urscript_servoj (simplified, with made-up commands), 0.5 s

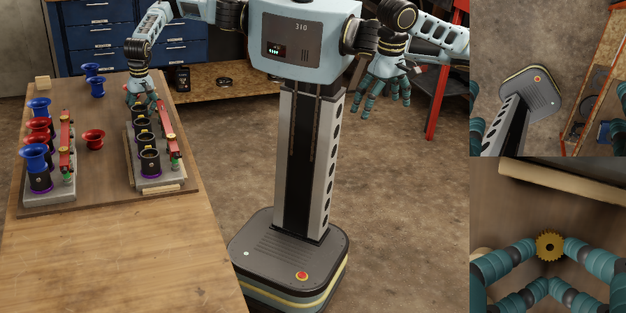R joints 99 108 -113 125 -101 79 -131, 308 -439 879, 1 -1 -100, 86 -51 1, 19, tips 19 -16 129, 19 19 131, -19 6 126, -19 -5 126. L joints 126 82 -95 117 -71 114 9, 355 352 1132, 0 0 -100, 87 -50 0, 112, tips 19 66 131, 19 -66 131, -19 -66 131, -19 66 131. Torso joints 694. Base. Camera 1500 612 1702, -73 -42 -54, -50 86 1
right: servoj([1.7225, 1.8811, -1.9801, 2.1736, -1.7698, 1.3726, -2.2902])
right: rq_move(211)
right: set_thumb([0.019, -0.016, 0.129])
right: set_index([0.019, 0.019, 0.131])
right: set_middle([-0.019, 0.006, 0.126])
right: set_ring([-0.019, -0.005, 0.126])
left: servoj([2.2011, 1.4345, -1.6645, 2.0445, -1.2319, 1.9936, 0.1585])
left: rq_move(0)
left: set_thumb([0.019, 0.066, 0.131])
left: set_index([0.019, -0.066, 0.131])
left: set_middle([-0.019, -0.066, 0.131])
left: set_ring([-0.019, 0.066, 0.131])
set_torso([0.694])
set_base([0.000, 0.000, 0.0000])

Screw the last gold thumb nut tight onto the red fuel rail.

right: servoj([1.7491, 1.8911, -1.8896, 2.2056, -1.7083, 1.4820, -2.3090])
right: rq_move(247)
right: set_thumb([0.019, 0.004, 0.120])
right: set_index([0.019, -0.017, 0.111])
right: set_middle([-0.019, -0.013, 0.115])
right: set_ring([-0.019, 0.014, 0.115])
left: servoj([2.2020, 1.4353, -1.6638, 2.0451, -1.2313, 1.9947, 0.1587])
set_base([0.000, 0.000, -0.0002])
